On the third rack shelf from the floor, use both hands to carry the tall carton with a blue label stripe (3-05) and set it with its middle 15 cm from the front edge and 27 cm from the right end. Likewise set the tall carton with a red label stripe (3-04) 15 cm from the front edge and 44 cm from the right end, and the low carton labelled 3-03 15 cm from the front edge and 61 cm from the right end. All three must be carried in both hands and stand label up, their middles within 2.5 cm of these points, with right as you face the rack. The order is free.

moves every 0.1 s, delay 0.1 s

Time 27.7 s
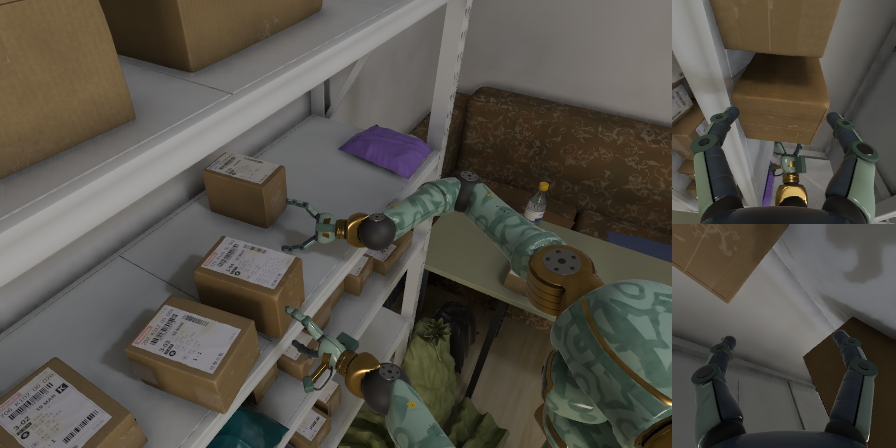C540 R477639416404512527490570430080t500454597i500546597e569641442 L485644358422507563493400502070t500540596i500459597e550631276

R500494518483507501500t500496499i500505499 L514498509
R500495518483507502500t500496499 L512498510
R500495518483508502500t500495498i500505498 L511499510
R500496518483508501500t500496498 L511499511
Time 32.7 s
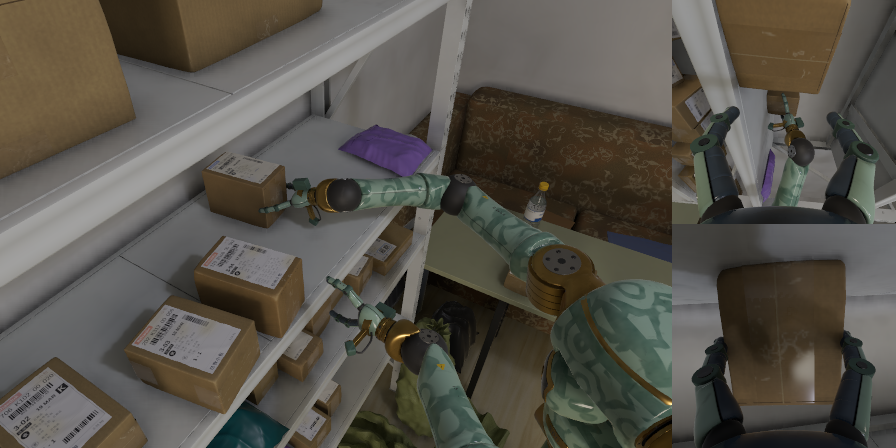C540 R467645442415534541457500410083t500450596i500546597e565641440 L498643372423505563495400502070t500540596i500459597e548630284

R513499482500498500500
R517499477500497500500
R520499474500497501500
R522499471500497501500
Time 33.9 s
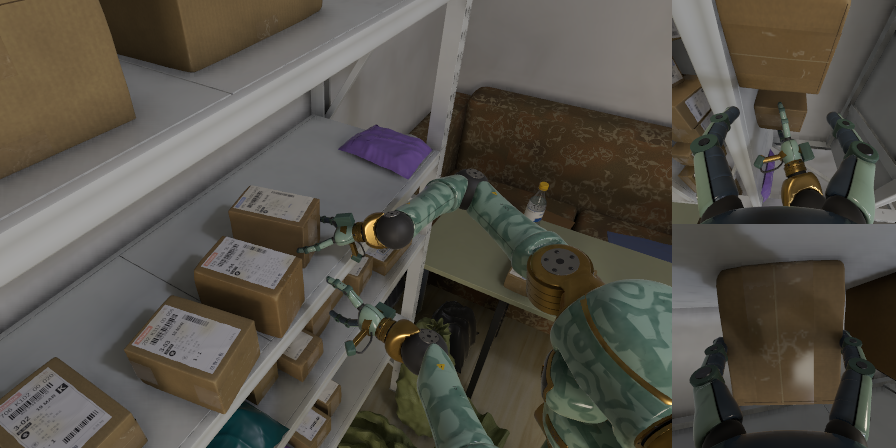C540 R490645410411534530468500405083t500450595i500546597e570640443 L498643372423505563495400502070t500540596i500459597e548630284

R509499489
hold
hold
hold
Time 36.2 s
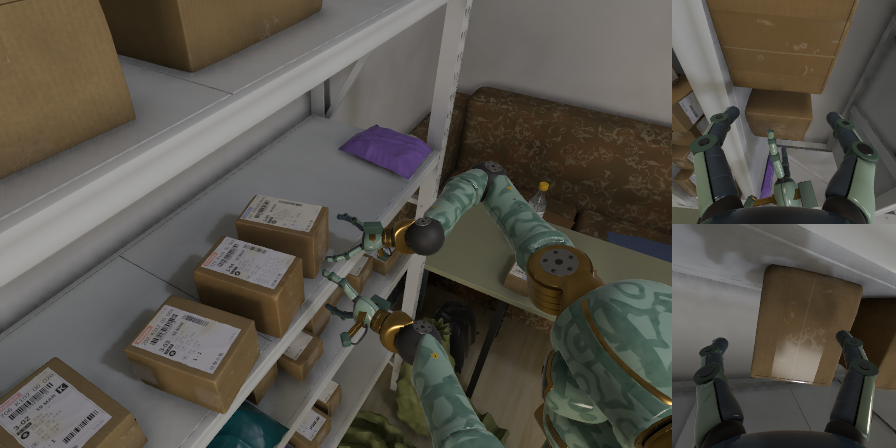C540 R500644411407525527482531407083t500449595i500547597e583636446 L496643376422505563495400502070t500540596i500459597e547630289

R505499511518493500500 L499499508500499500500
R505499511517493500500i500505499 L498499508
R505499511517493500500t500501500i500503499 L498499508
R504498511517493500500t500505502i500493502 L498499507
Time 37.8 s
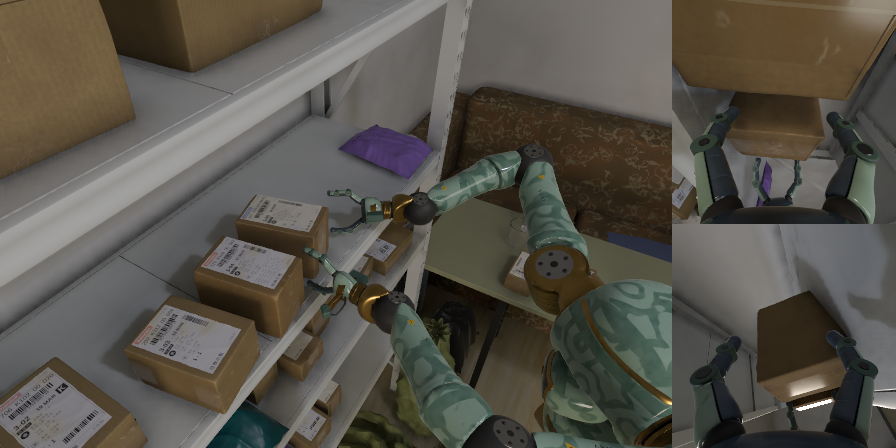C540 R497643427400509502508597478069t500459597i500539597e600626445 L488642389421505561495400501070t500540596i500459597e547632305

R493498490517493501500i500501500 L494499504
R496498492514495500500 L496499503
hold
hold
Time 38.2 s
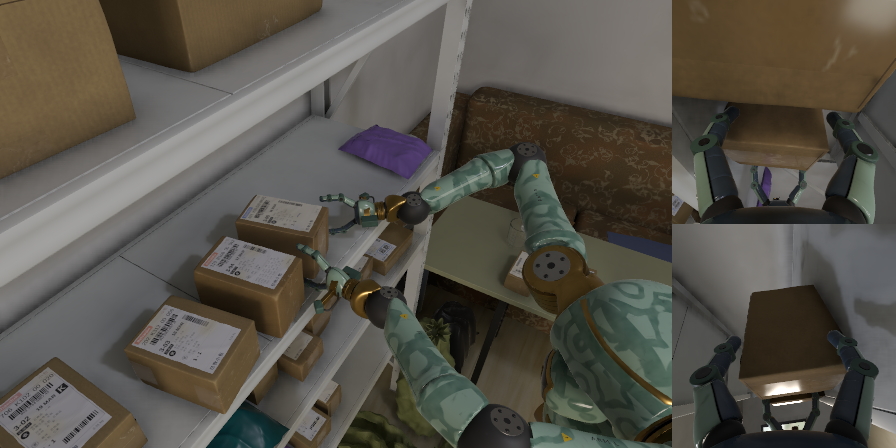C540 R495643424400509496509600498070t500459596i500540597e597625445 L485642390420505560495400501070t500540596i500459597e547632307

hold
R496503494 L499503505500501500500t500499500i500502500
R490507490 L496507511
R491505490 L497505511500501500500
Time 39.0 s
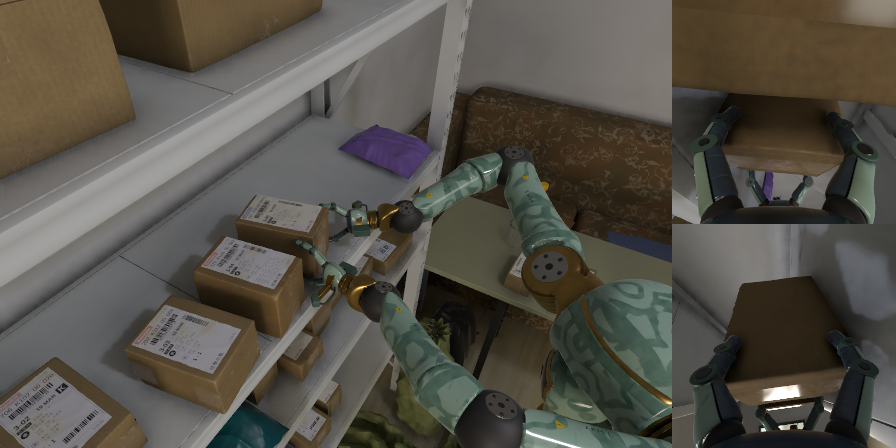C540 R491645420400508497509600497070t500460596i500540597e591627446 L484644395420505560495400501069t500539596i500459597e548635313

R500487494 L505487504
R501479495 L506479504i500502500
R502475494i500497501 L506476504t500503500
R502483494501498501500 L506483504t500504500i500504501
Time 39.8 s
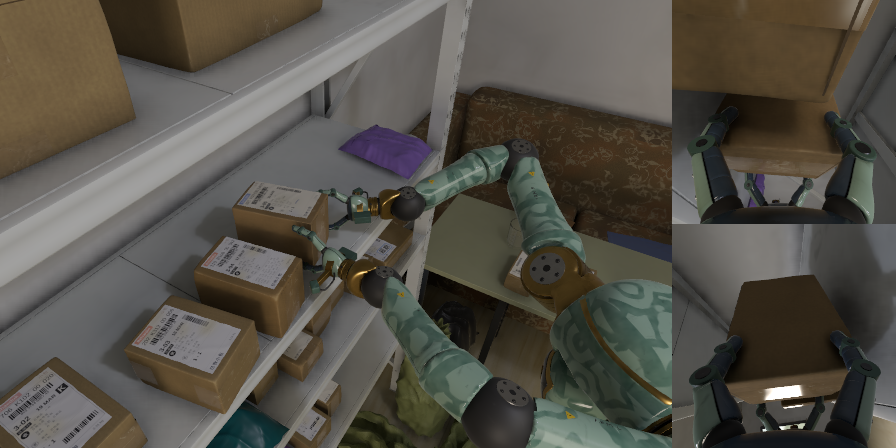C540 R491636420400509497509600497070t500460596i500541596e592623445 L484636395420505560495400501069t500539597i500459596e549628314

Rt500497500i500496501 L506498504t500505499i500504501
R503498495i500496501 L507498505500503500500t500505499i500504501
R506498497 L510498507500505500500t500505499i500504501
R512499499500498500500 L514499509500507500500t500505499i500504501
R518499501 L518499512500509501500t500505499
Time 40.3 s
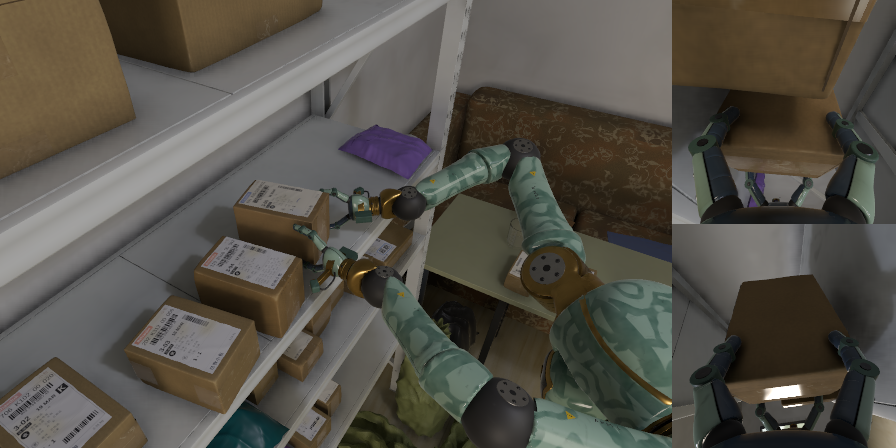C540 R493636421400509497509600497070t500459596i500540597e595622444 L485636396422505562495400501069t500540596i500460597e549628313

R522499504500498501500 L522499514500511501500i500504501
R525499506499498501500i500497501 L525498516500513500500
R527499506 L526498518500514500500
R528499507500497501500 L526499518501515500500
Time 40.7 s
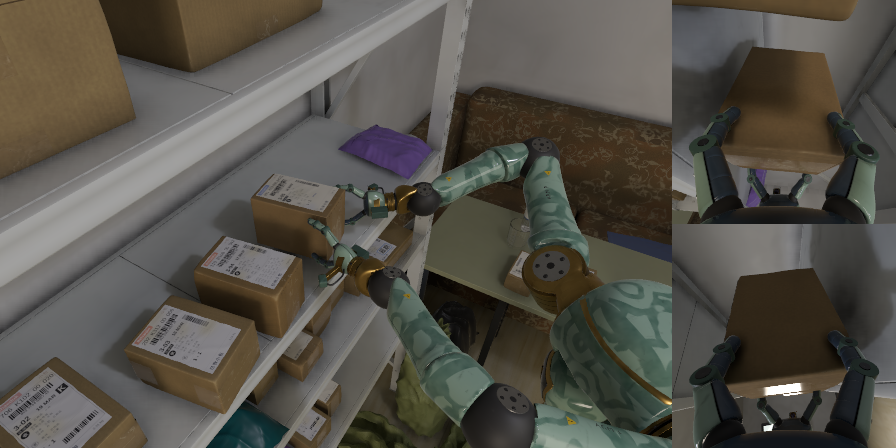C540 R502636425400508496508600496071t500459596i500541597e607622443 L492636401432505573495400502072t500542596i500459597e548628311

R528499507500497501500 L527499518501515500500
R527499507i500496501 L527499518500515500500
R525500506499498500500t500499500 L526500517500514501500t500502500i500505501
R521503504 L523503515501512501500
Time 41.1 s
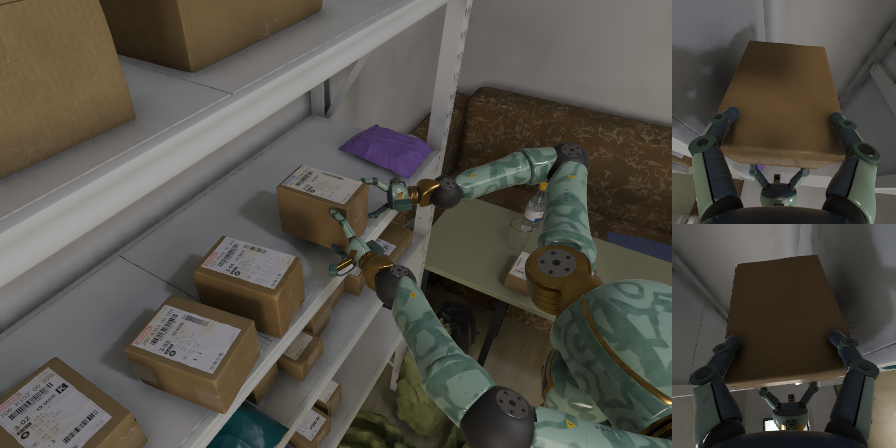C540 R514636430400508495508600496071t500459596i500541597e621625440 L501636407447505585495400503072t500542596i500460597e548630311

R515508501 L518507512501509500500t500501500
R507513498500498501500i500495501 L512513508
R501516496 L508515506t500500501
R499515495 L506514505
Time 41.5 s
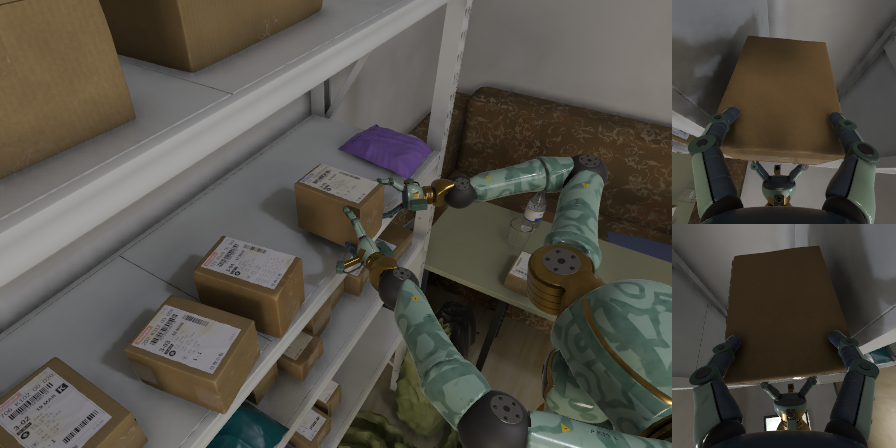C540 R519640432400507494507600495071t500459597i500541596e625631439 L505640410455505589495400503072t500542596i500459596e547635312

R499511494t500500499 L506511504i500506501
R499505494 Lt500499500
Rt500501500i500495501 L507501504i500505501
L507500504500502500500i500503501
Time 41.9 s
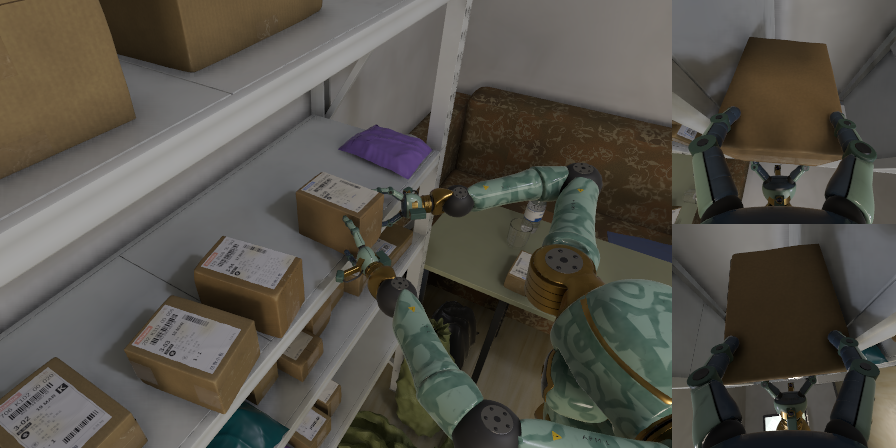C540 R519644432400507494507600496072t500458595i500540597e625634439 L505644410454504589496400503072t500543597i500460597e547639312

Rt500502501 L507499504
R499499496t500499501i500498501 L506499503i500502501
R501499499 L504499500i500500501
R503499502i500499502 L502499496t500499500i500498500
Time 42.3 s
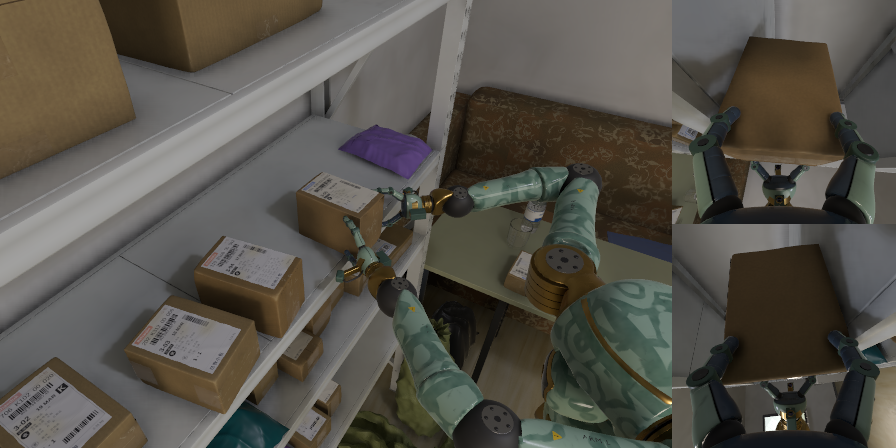C540 R520644432400507493507600496072t500458596i500540597e625635439 L505644410455504589496400503072t500543596i500460597e547639312

R506498506t500498501i500500502 L499497492t500501500i500497500
R507494508497502499500t500499500i500502500 L497497488
R507488507492506498500i500503499 L500498484
R505483505488510497500t500501500 L503499481t500497501i500503501
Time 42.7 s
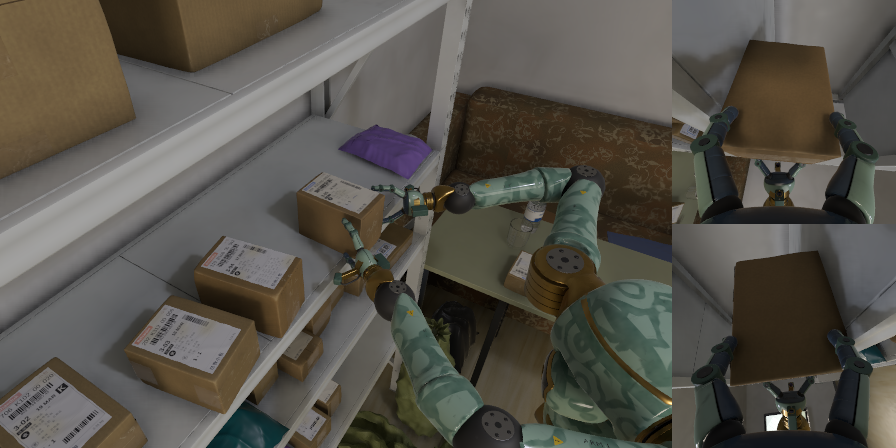C540 R521643435400507495508599492074t500456597i500541598e628632438 L504644407456504590496400503075t500543596i500457597e546638308

R504481503486512496500 L502498480t500486501i500520501
R504481503486513496500e498467492 L500499480t500496501i500503501
R503481503486512496500 L499499481t500482500i500525499
R503481504486512496500 L499499481t500505499i500493498
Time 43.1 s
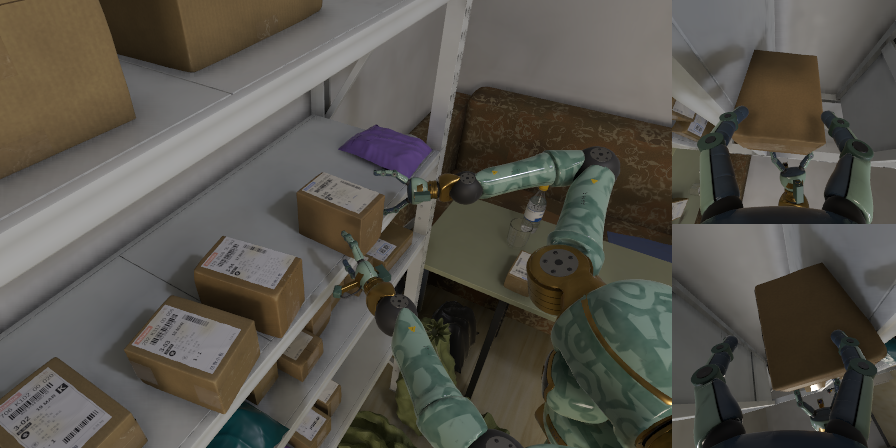C540 R522635437401514510510595471075t500457597i500543597e627617434 L504644398456504590496400503057t500535598i500467599e546638300

R502481504486512496500 L497499481500499500500
R501480502486512497500e494474488 L496499481500498500500i500486498
R500479502486512497500e495486494 L496499482500497500500
R500480502486512496500e494491497 L495499483500496500500
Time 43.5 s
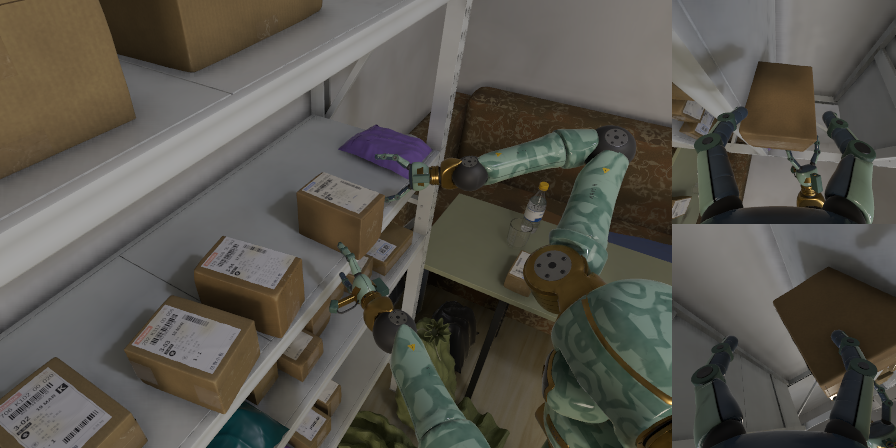C540 R522628439405522524508586450075t500457597i500543597e625606429 L502644391454504589495400503065t500539597i500463597e546638293

R499481501485512496500e491489497 L494498483500495500500
R497481500485512496500e489488498 L493498483500495500500
R496481499486512496500e486492502 L493499483500495500500
R495481498486512496500t500498500i500502500e483498507 L493499483500495500500
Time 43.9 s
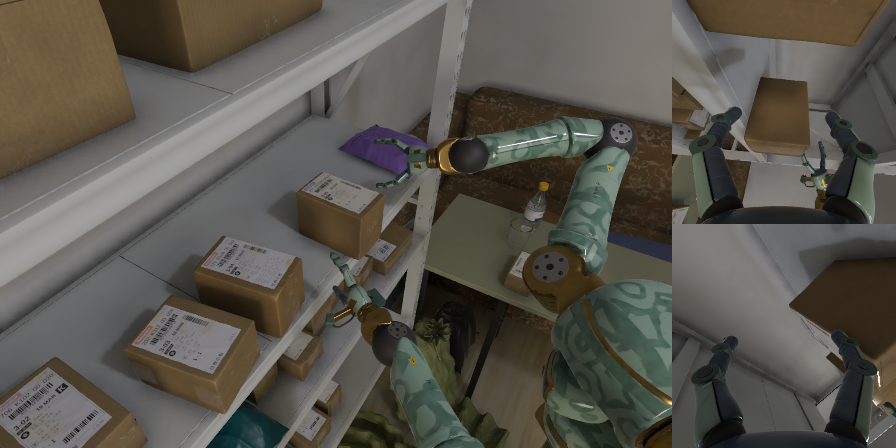C540 R521620440412534534502573432075t500457597i500543597e621602428 L499643384448505585495400502068t500539597i500461597e546637288

R494482497485512496500e479501510 L493499483500495501500
R492484496485512496500t500496500i500504500e474502512 L492499483500495501500
R490486494486512496500e469502512 L492499484500495500500
R488489492486512497500t500495499i500505499e467499509 L492499484500495500500
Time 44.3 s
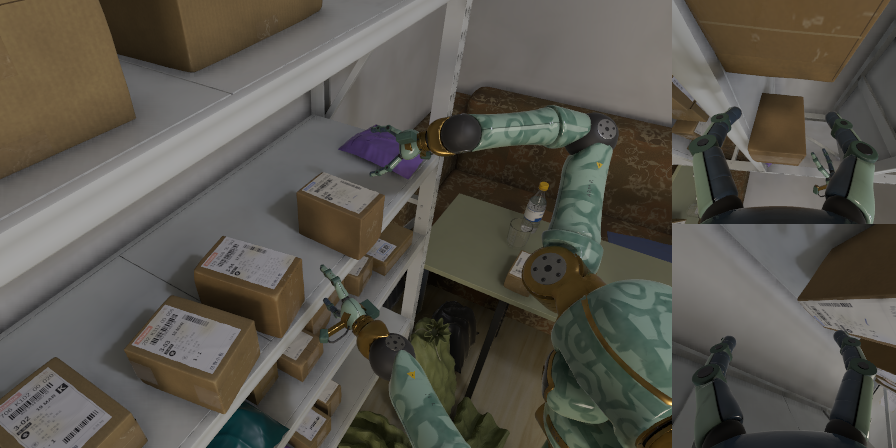C540 R517613439422547540493557418082t500454597i500546597e611602433 L494644377442504581496400502068t500540597i500461597e547637284

R487493491486513497500e469492502 L492498483500495500500
R487498490486513496500t500495498i500505498 L492498483500495500500
R487503489486512496500t500496498 L493499483500495500500
R488506489486512496500t500494497i500506497 L493499484500495500500
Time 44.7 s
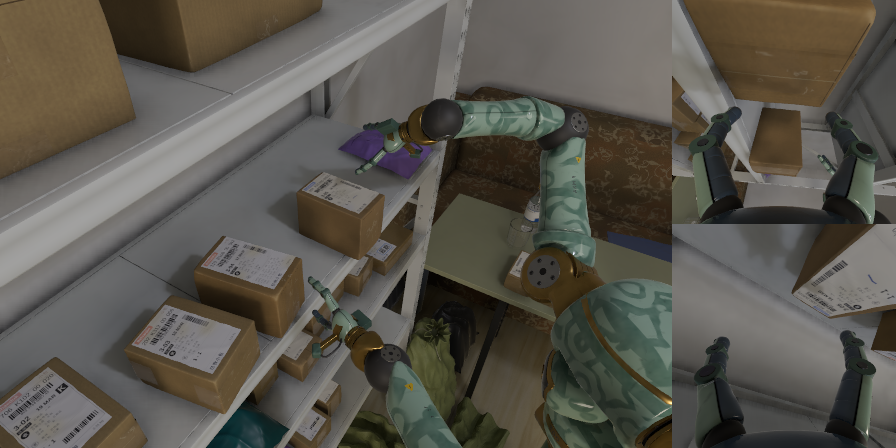C540 R511612435433560543479540411083t500448595i500551596e599598432 L490643370436505577495400502068t500540597i500461597e548636281

R490509490486512496500 L492499484500495500500
R492511490486512497500t500495496i500506496 L492499484500495500500
R493513491486512497500 L493498483500495501500
R494513491486512496500t500495496i500505496 L493498483499495501500
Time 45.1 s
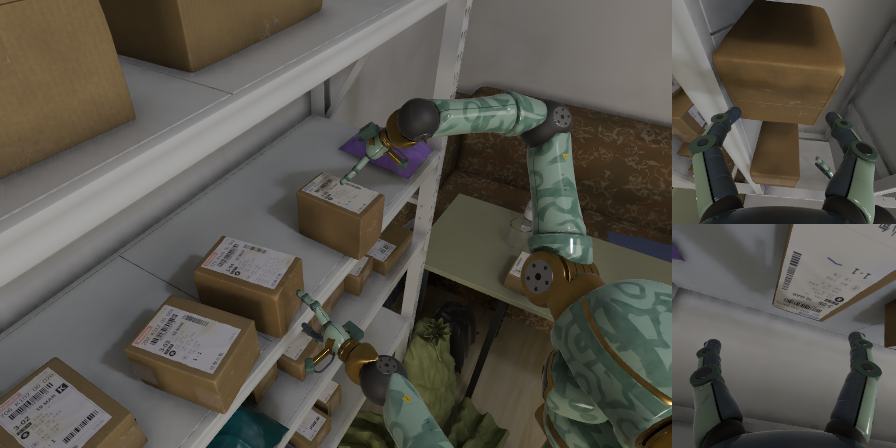C540 R506616431444572540464522409083t500443592i500557593e591595430 L486643363430505572495400502068t500540597i500461597e549636278

R495514492486512496500i500504497 L493499484499495500500
R496514492486512496500 L493499483500495500500
R496515493486511496500 L494499483500495500500
R497512494488510497500 L495499485500496500500
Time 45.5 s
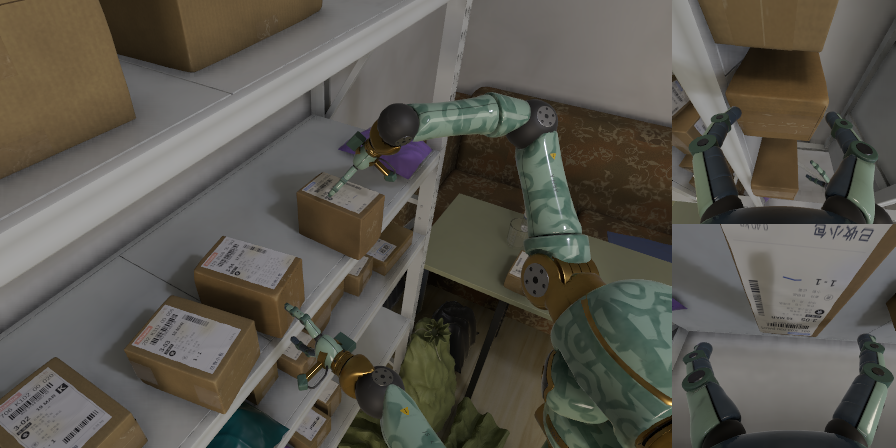C540 R504623428455583532449506414083t500438589i500561590e584595429 L482643356425505566495400502068t500540597i500461597e550635275

R499506496
R501501498 L501499497
R503499499500500500500
hold
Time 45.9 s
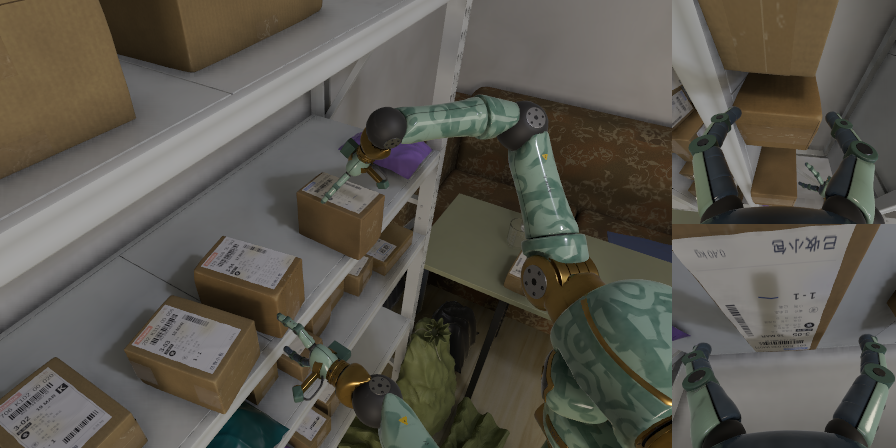C540 R503626427459587528444500417083t500438588i500561589e582595428 L480643354424505564495400502068t500540597i500461597e550635274

R502503499
R501511499
R502516499e499503501
R502514499
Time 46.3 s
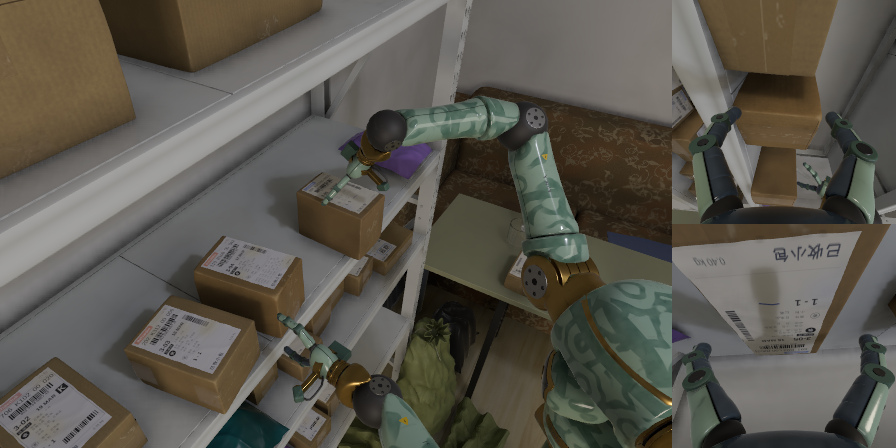C540 R503629427459587528443500418083t500438588i500561589e583596429 L481643354424505564495400502068t500540597i500461597e550635274

R502510499
R502508499
R502506499
R502503499
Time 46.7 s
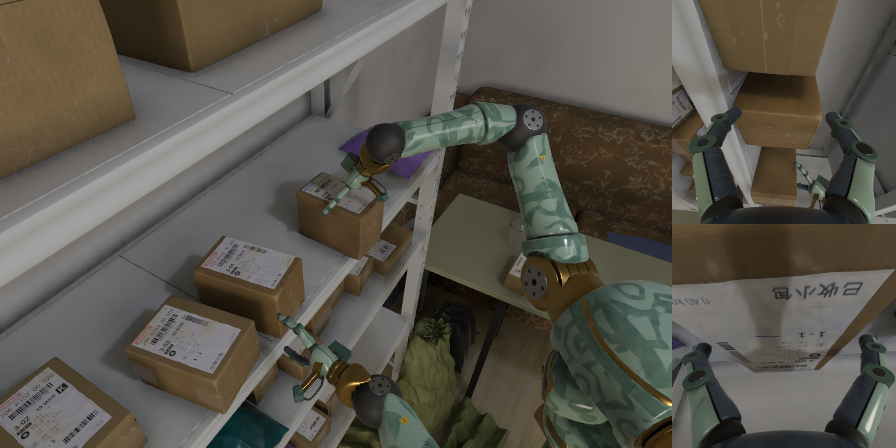C540 R503634427459587528444500417083t500438588i500561589e582597430 L481643354424505564495400502068t500540597i500461597e550635274

hold
hold
Rt500505503i500495503
hold
Rt500504503i500496503
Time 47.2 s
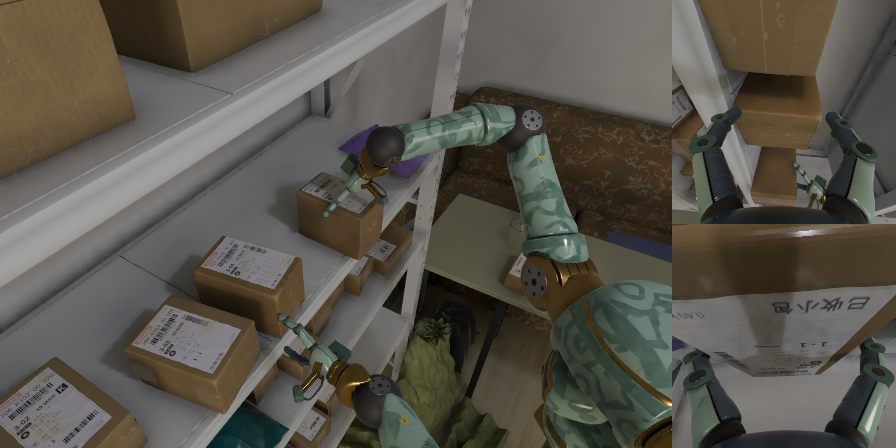C540 R503635427459587528443500418083t500442591i500558591e582597430 L481643354424505564495400502068t500540597i500461597e550635274

Rt500503503i500496503
Rt500503503i500496503
Rt500499500i500496503
Ri500495503
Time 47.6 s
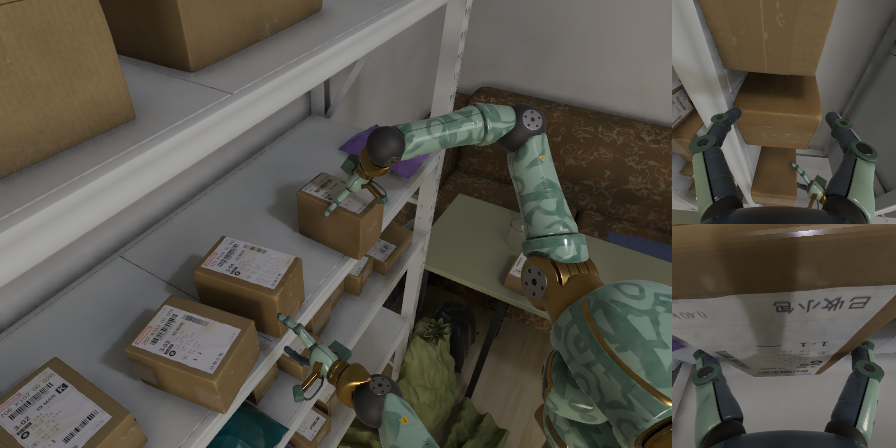C540 R503634427459587528443500418083t500443592i500555594e582597430 L481643354424505564495400502068t500540597i500461597e550635274

Rt500509504i500488505
Rt500511505i500489504
Rt500513506i500489504
hold
Rt500509504i500490504
hold
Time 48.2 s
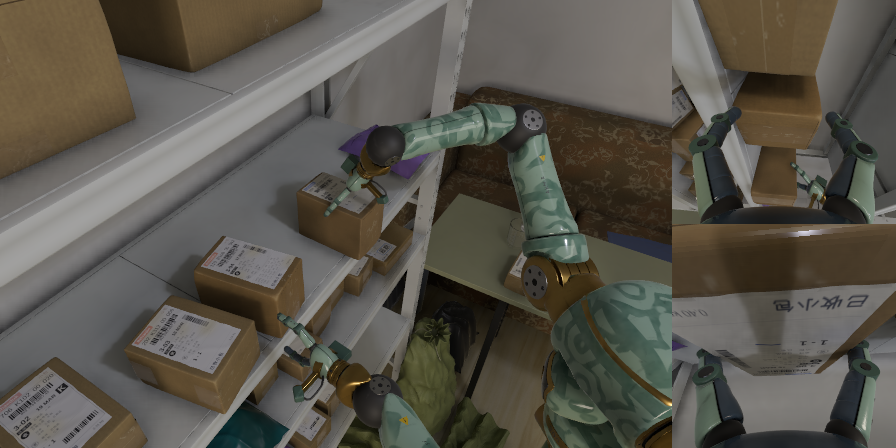C540 R503634427459587528443500418083t500446594i500552595e582597430 L481643354424505564495400502068t500540597i500461597e550635274

R501500501
R502501507
R502501514
R501500523t500506503i500487505
R501500530500499500500
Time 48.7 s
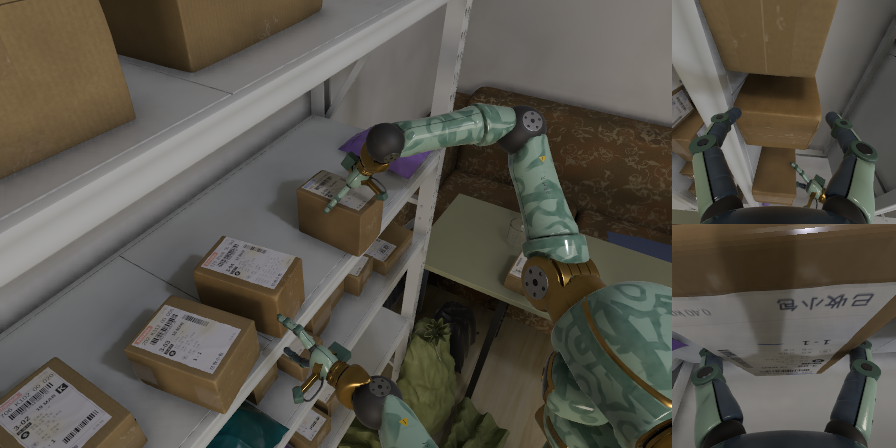C540 R503634432459587528444500417083t500447594i500553594e583599432 L481643353424505564495400502068t500540597i500461597e550635274

R502500535
R502501537
R501501538500499501500e499510507
R501500538
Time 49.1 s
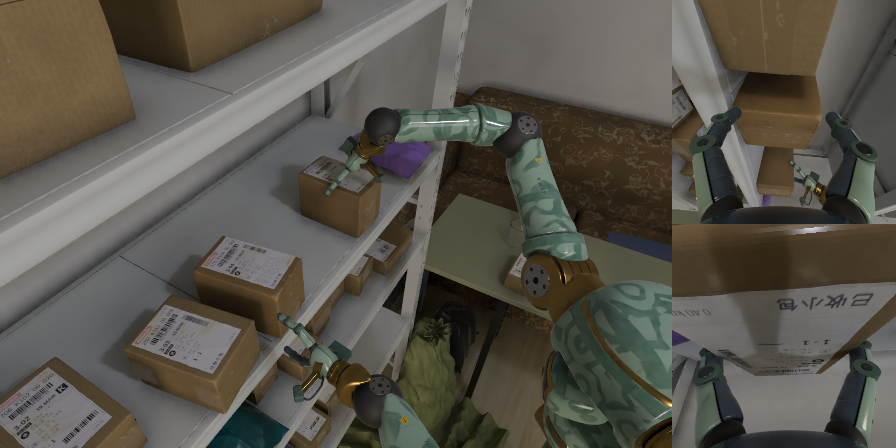C540 R503634447458587528445500417083t500447594i500553594e584604435 L481643354424505564495400502068t500540597i500461597e550635274

R501500538
R501501538
R502501538500499500500
R502501536
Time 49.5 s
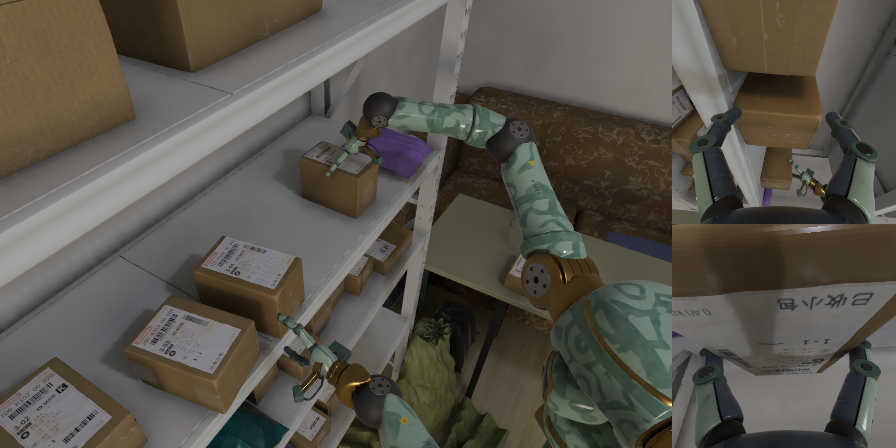C540 R503634463458587527445500416083t500447594i500553594e582609438 L481643354424505564495400502068t500540597i500461597e550635274

R502501530
R502501522
R502501511
hold
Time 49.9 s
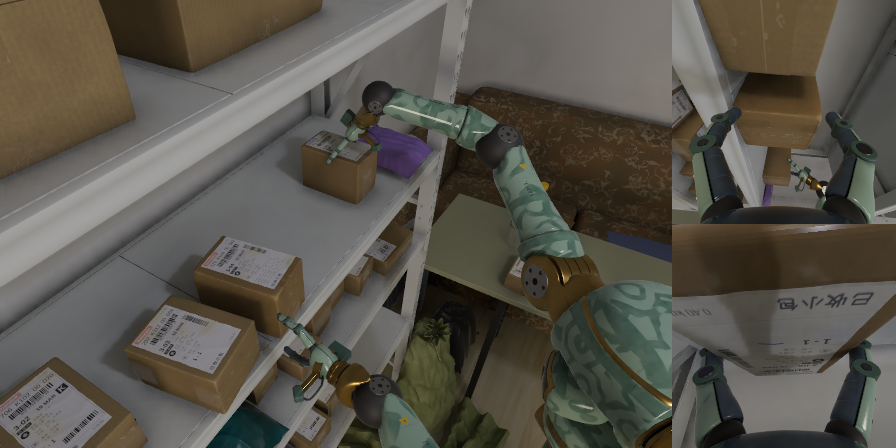C540 R503634473458587527446500416083t500447594i500553594e579611438 L481643354424505564495400502068t500540597i500461597e550635274

Rt500506502i500486505
hold
Rt500503501i500491503
Rt500500501i500499501
Rt500497499i500502499
Rt500496498i500504498
Rt500492494i500506495
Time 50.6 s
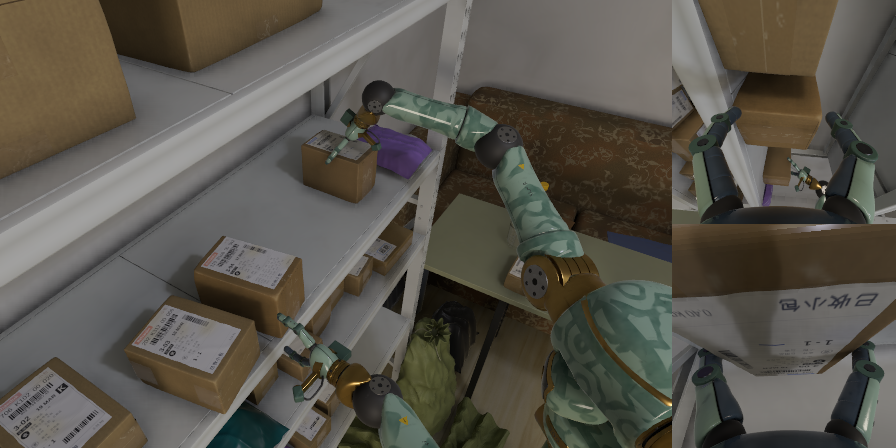C540 R503635473458587527446500416083t500444593i500557592e579611439 L481643354424505564495400502068t500540597i500461597e550635274

Rt500492494i500506495
Rt500495497i500506496
Rt500499499i500502499
R502495498t500501501i500499501
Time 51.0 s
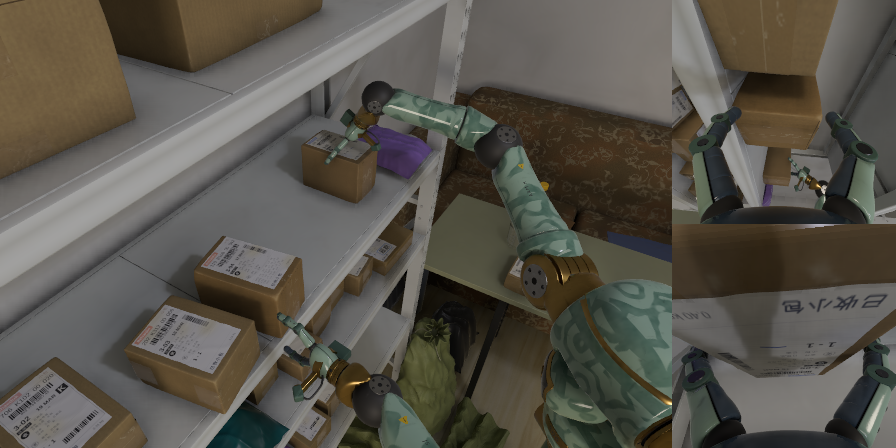C540 R503635473458587527446500416083t500437588i500564588e579611439 L481643354424505564495400502068t500540597i500461597e550635274

R502486499
R502479496502498501500 L502499499
R501478490508494502500
R500481484512490503500t500503502i500497502
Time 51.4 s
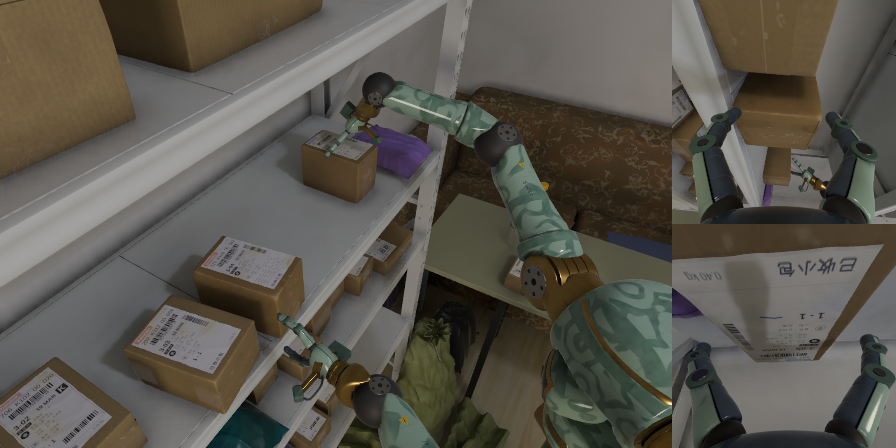C540 R502628472456585530449504414083t500438589i500561589e579609437 L480643354424505564495400502068t500540597i500461597e550635274

R499487477514489503500t500513506i500482508e513491498
R498493473514489503500t500505503i500495503e514491498
R498498472514488503500t500505503i500495503
R498501472514488503500
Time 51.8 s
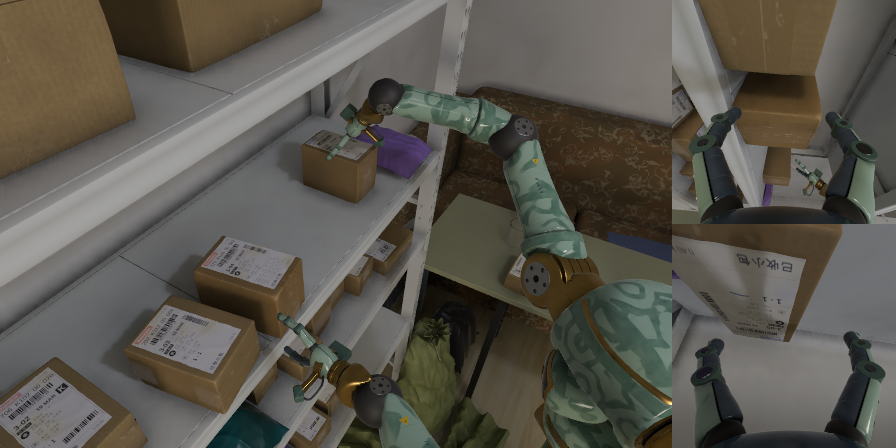C540 R501624462447575538464520409083t500445593i500553594e585605437 L481643354424505564495400502068t500540597i500461597e550635274

R498502472514489503500i500500501
R498503472514489504500t500503502i500498502
R498503472514489504500t500503502
R498504472514488503500t500515505i500479506
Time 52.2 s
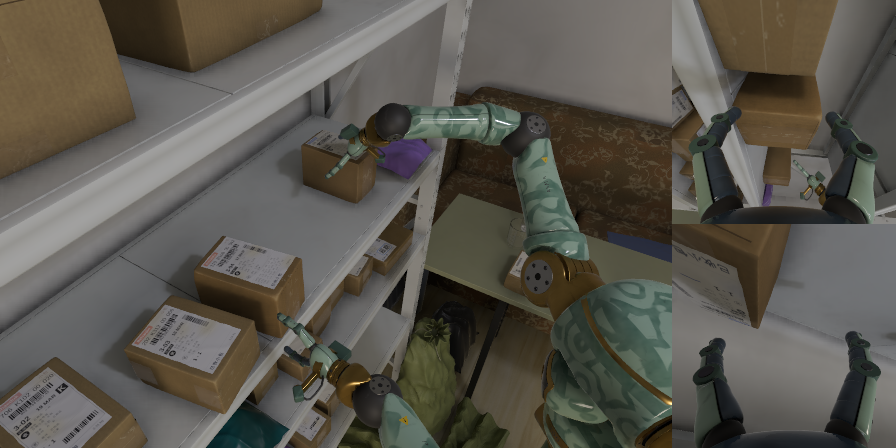C540 R499626450436564543477538410083t500448595i500552595e590604436 L481643354424505564495400502068t500540597i500461597e550635274

R498505473515488503500t500505502i500494503
R498505473514489503500t500517504i500474505
R498505473514489503500t500498498i500503498
R498505473514488503500t500506501i500489501
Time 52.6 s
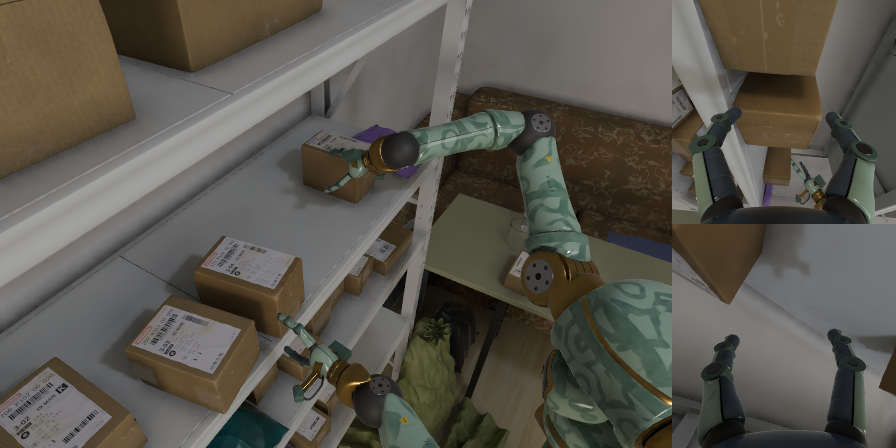C540 R497628439427552544490556418062t500462599i500534601e590602435 L481643354424505564495400502068t500540597i500461597e550635274

R498506473514488504500t500492497i500511496
R498506473514489504500t500501498i500504497
R498506473514489503500
R498506473514489503500i500500498
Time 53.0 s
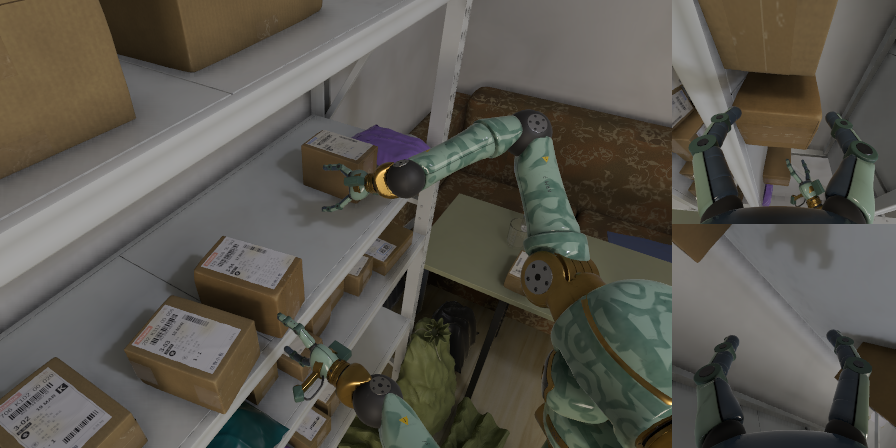C540 R495631427417539540500572430070t500459597i500540597e588603435 L481643354424505564495400502068t500540597i500461597e550635274

R498505473514488504500t500510500i500489501
R498505473514488504500t500501500i500499500
R498506474514489503500t500499500
R497506474514489503500
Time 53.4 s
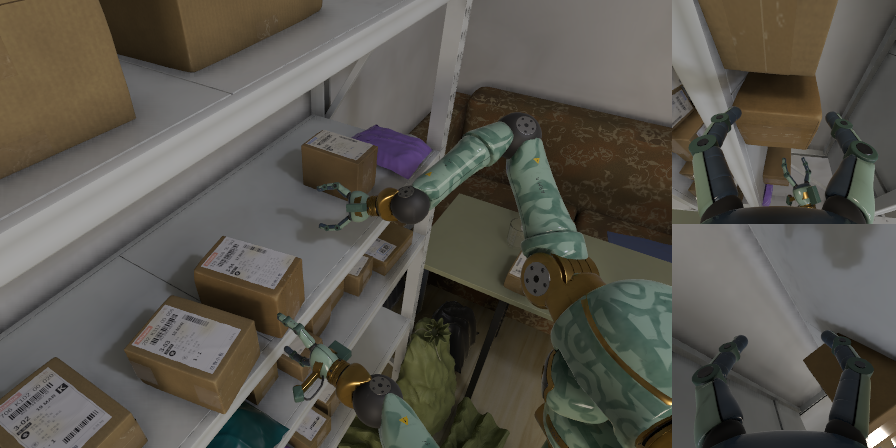C540 R493633416409527532507585448063t500463597i500537597e583605436 L481643354424505564495400502068t500540597i500461597e550635274

R497506474514489503500
R498505474514488503500t500499500
R498505473514488504500
R498505473514489504500
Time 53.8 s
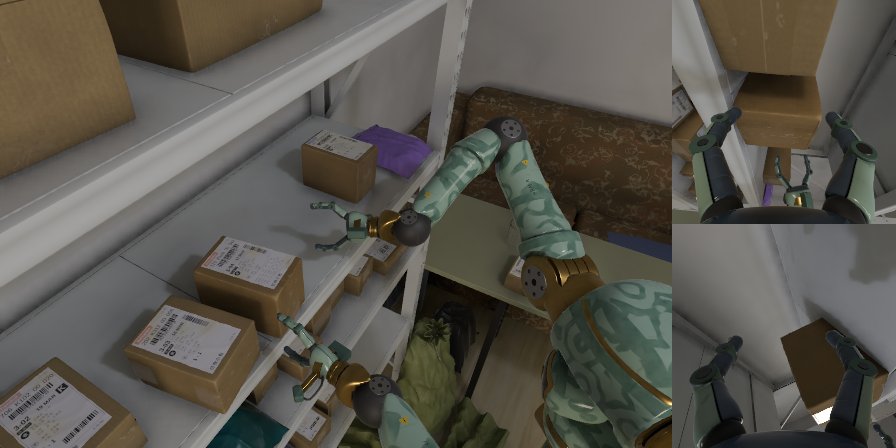C540 R491636405404517521510594468067t500461597i500539597e577606435 L481643354424505564495400502068t500540597i500461597e550635274

R498505474515489503500
R497504474515488503500
R497502473514488504500
R498502477512491503500
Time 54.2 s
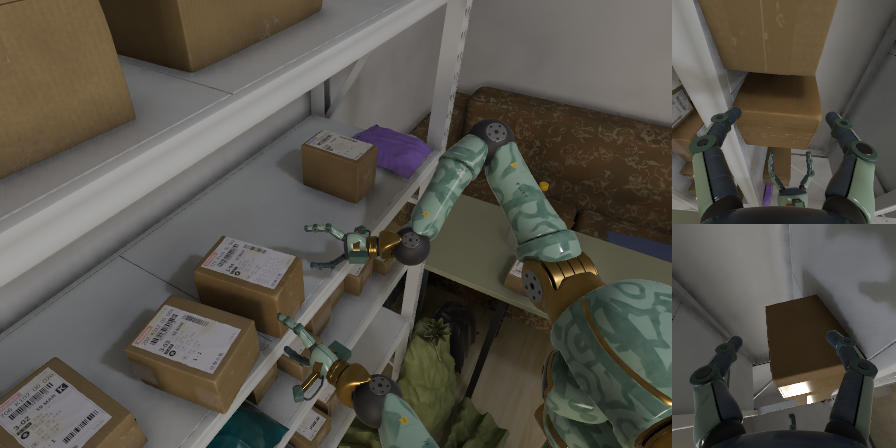C540 R489638393401510507509599491068t500460597i500539597e570606432 L481643354424505564495400502068t500540597i500461597e550635274

R500501487507495502500
hold
hold
hold
